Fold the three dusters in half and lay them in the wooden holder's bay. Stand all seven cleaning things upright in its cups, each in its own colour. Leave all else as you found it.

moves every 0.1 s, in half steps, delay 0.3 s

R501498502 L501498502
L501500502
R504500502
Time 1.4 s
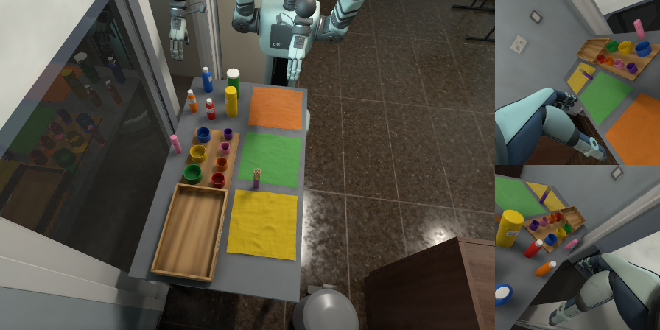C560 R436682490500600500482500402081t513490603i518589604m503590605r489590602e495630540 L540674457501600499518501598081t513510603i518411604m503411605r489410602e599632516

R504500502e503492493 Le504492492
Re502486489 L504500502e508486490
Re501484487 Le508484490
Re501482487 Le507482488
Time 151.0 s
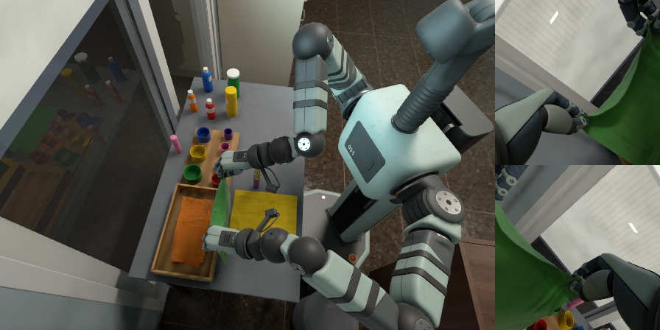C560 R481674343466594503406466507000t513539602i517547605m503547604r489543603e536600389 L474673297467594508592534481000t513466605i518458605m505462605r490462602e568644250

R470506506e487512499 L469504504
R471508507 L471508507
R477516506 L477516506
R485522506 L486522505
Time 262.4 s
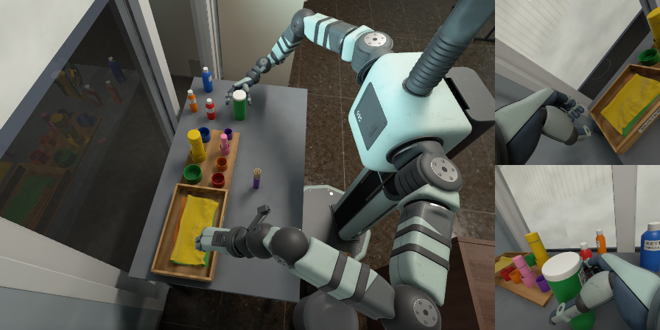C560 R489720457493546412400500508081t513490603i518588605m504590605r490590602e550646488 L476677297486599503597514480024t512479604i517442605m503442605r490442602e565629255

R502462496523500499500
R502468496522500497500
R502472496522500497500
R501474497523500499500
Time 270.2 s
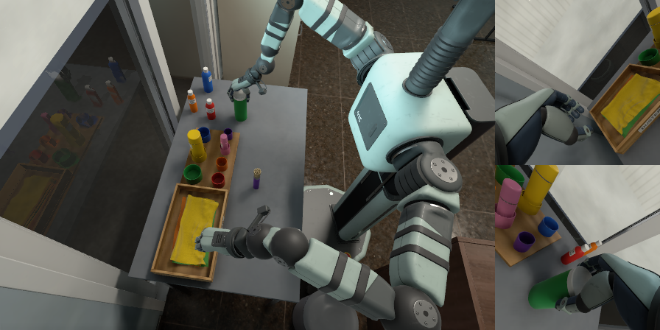C560 R491715455500600500400500508050t513506605i518568606m503568605r490564602e529600445 L476677297486599503597514480024t512479604i517442605m503442605r490442602e565629255

R502484499
R502470496
R504454495501498502500
R503440493
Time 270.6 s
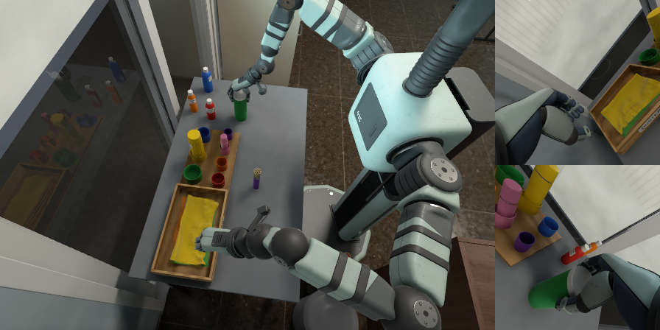C560 R491715455500600500400500508050t513506605i518568606m503568605r490564602e530599445 L476677297486599503597514480024t512479604i517442605m503442605r490442602e565629255

R503434493500498500500
R502438489500498500500
R502444482500496500500
R499450474500496500500
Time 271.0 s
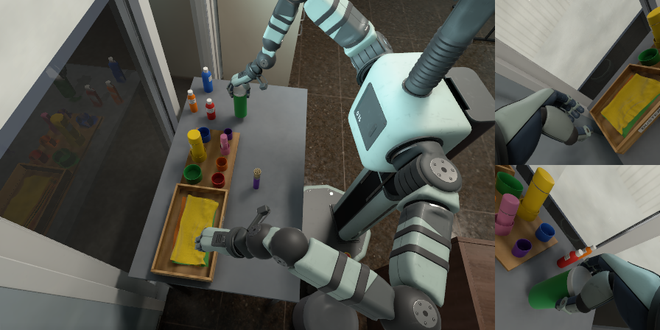C560 R491705454499600500400499507050t513506605i518568606m503568605r490564602e536590442 L476677297486599503597514480024t512479604i517442605m503442605r490442602e565629255

R499456467500496500500
R501464458500494500500
R501472448500492500500
R500478442500492500500
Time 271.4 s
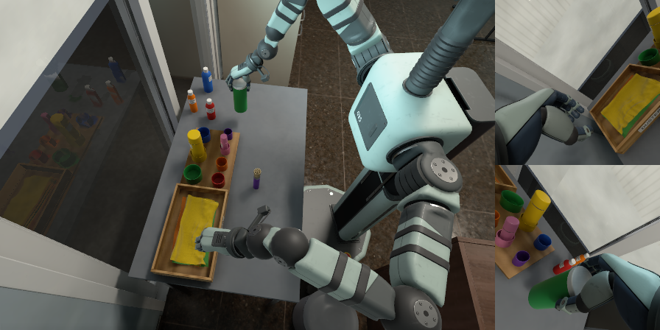C560 R490694449499600500400499505050t513506605i518568606m503568605r490564602e542582436 L476677297486599503597514480024t512479604i517442605m503442605r490442602e565629255

R499484438500494500500
R499486435500494500500
R499486435498494501500
R499484435498492501500
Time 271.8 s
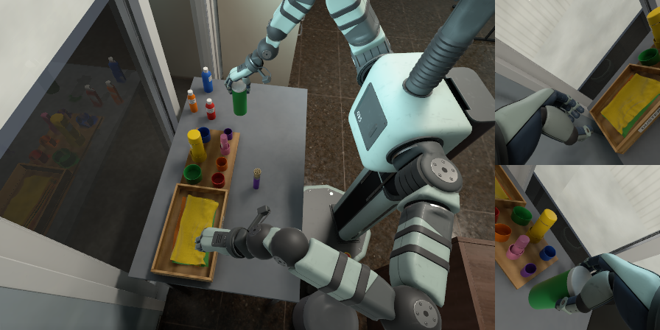C560 R490689438500600501400500499050t513506605i518568606m503568605r490564602e545578427 L476677297486599503597514480024t512479604i517442605m503442605r490442602e565629255

R498484436500492500500
R499486438500494500500
R496486437500494500500
R493488440500492500500e508498483
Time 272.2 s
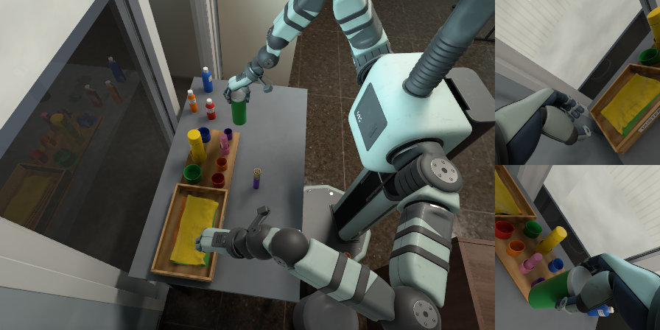C560 R490686424499600500400499494050t513506605i518568606m503568605r490564602e548577417 L476677297486599503597514480024t512479604i517442605m503442605r490442602e565629255

R490492439498492501500e501498509
R485492442498494501500e496502508
R482494445500494500500e493508490
R481496443501494502500e486512490
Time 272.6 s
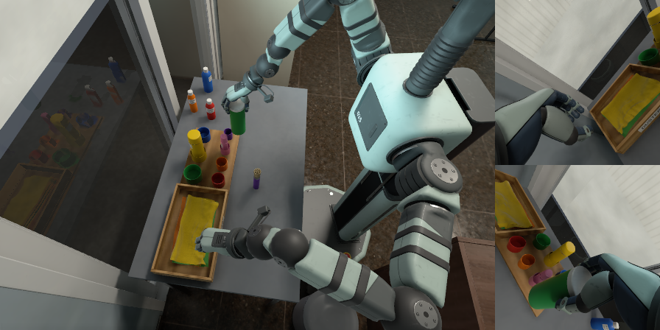C560 R489684410500600501401500489050t513506605i518568606m503568605r490564602e550576412 L476677296486599503597514480024t512479604i517442605m503442605r490442602e565629255

R477498441502494503500e481516493
R472500444502494503500e476520500
R470502448501494502500e474524494
R466502450499494503500e476526482
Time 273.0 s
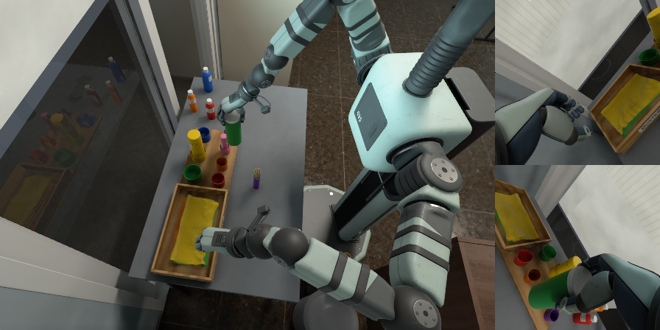C560 R485684397499600501401499485050t513506605i518568606m503568605r490564602e548578410 L476677297486599503597514480024t512479604i517442605m503442605r490442602e565629255

R466502453499494503500e472528487
R464502457501494502500e469532497
R458504466501496502500t499520498i499491499m501488498r500499500e469534494
R453506474501496502500e471536489
